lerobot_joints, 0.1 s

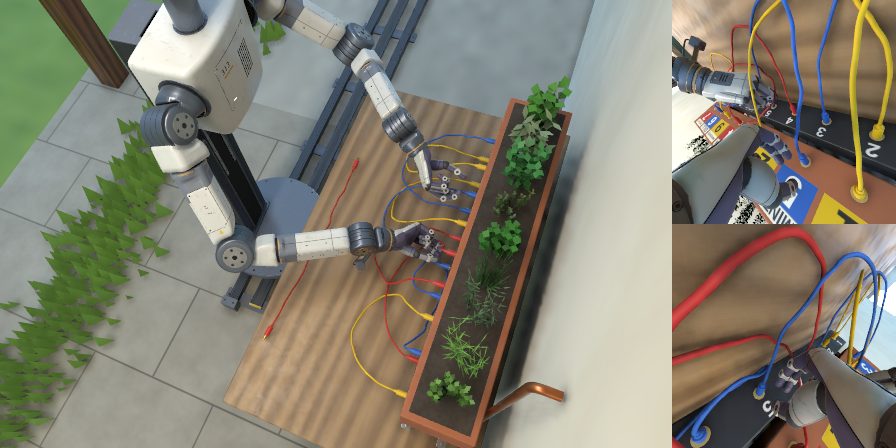R joints 26 28 -39 78 37 -22 -107, 695 -187 62, 97 -16 -20, 4 87 -48, 16, tips 15 31 125, 24 62 125, 7 62 125, -10 40 66, -22 39 59. L joints 46 15 -60 81 16 -38 -79, 707 -18 169, 99 4 -16, 6 83 55, 27, tips 15 -26 124, 24 -68 125, 6 -68 125, -10 -40 66, -21 -39 59. Torso joints 780. Base. Camera 746 -736 1422, -23 37 -90, 94 32 -10
{"right_j1.pos": 25.9, "right_j2.pos": 27.7, "right_j3.pos": -39.0, "right_j4.pos": 77.9, "right_j5.pos": 36.7, "right_j6.pos": -21.8, "right_j7.pos": -106.9, "right_grip.pos": 17, "right_thumb_x.pos": 14.9, "right_thumb_y.pos": 30.9, "right_thumb_z.pos": 124.5, "right_index_x.pos": 23.7, "right_index_y.pos": 62.2, "right_index_z.pos": 125.1, "right_middle_x.pos": 6.5, "right_middle_y.pos": 61.7, "right_middle_z.pos": 125.1, "right_ring_x.pos": -9.6, "right_ring_y.pos": 40.1, "right_ring_z.pos": 65.9, "right_little_x.pos": -21.5, "right_little_y.pos": 39.2, "right_little_z.pos": 59.2, "left_j1.pos": 45.8, "left_j2.pos": 15.1, "left_j3.pos": -60.2, "left_j4.pos": 80.9, "left_j5.pos": 15.9, "left_j6.pos": -38.0, "left_j7.pos": -78.7, "left_grip.pos": 28, "left_thumb_x.pos": 14.7, "left_thumb_y.pos": -26.0, "left_thumb_z.pos": 124.1, "left_index_x.pos": 23.8, "left_index_y.pos": -67.6, "left_index_z.pos": 125.2, "left_middle_x.pos": 6.0, "left_middle_y.pos": -67.6, "left_middle_z.pos": 125.0, "left_ring_x.pos": -9.5, "left_ring_y.pos": -40.4, "left_ring_z.pos": 65.7, "left_little_x.pos": -20.9, "left_little_y.pos": -38.6, "left_little_z.pos": 59.1, "t1.pos": 779.8, "forward.pos": 0.0, "left.pos": 0.0, "turn_left.pos": 0.0}

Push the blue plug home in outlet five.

{"right_j1.pos": 25.3, "right_j2.pos": 27.0, "right_j3.pos": -38.6, "right_j4.pos": 78.0, "right_j5.pos": 33.3, "right_j6.pos": -21.7, "right_j7.pos": -107.3, "right_grip.pos": 17, "right_thumb_x.pos": 15.0, "right_thumb_y.pos": 31.6, "right_thumb_z.pos": 123.9, "right_index_x.pos": 23.9, "right_index_y.pos": 63.0, "right_index_z.pos": 125.4, "right_middle_x.pos": 6.5, "right_middle_y.pos": 62.8, "right_middle_z.pos": 126.0, "right_ring_x.pos": -9.6, "right_ring_y.pos": 40.1, "right_ring_z.pos": 65.9, "right_little_x.pos": -21.4, "right_little_y.pos": 39.2, "right_little_z.pos": 59.3, "left_j1.pos": 45.8, "left_j2.pos": 15.1, "left_j3.pos": -60.2, "left_j4.pos": 80.9, "left_j5.pos": 16.0, "left_j6.pos": -38.0, "left_j7.pos": -78.7, "left_grip.pos": 28, "left_thumb_x.pos": 14.5, "left_thumb_y.pos": -25.6, "left_thumb_z.pos": 123.9, "left_index_x.pos": 23.8, "left_index_y.pos": -67.7, "left_index_z.pos": 125.1, "left_middle_x.pos": 6.1, "left_middle_y.pos": -67.7, "left_middle_z.pos": 124.8, "left_ring_x.pos": -9.6, "left_ring_y.pos": -40.5, "left_ring_z.pos": 65.6, "left_little_x.pos": -20.7, "left_little_y.pos": -38.7, "left_little_z.pos": 58.6, "t1.pos": 779.7, "forward.pos": 0.0, "left.pos": 0.0, "turn_left.pos": 0.0}
